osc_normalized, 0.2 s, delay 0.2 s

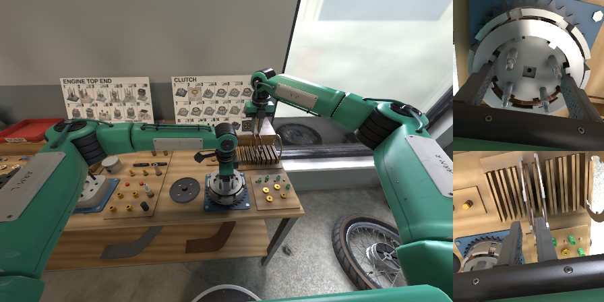R 707 -178 177, 0 0 -100, -2 -100 0, 17. L 520 -30 67, 0 0 -100, 100 -1 0, 84. Base. Camera 141 -7 547, 75 -5 -65, -7 -100 0

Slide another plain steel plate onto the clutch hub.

[0.000, 0.000, 0.000, 0.000, 0.000, 0.000, 0.69, 0.007, -0.003, 0.004, 0.000, 0.000, 0.000, -0.74, 0.000, 0.000, 0.000]
